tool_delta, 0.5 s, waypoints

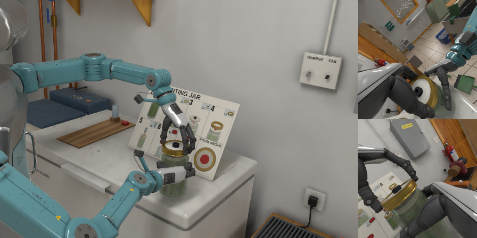R 25 562 1079, 3 20 98, 100 0 -3, 86, tips 15 -5 125, 21 96 126, 4 97 126. L 21 491 1078, -1 100 1, -77 -1 64, 83, tips 17 2 125, 22 -95 125, 5 -97 125. Base. Camera 667, 2 35 94, 100 -7 0

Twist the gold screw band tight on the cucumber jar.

R500500500500499500485t499531502i499471500m501488499 L499501500502500575486t497481500i499512501m499504500 B500500500
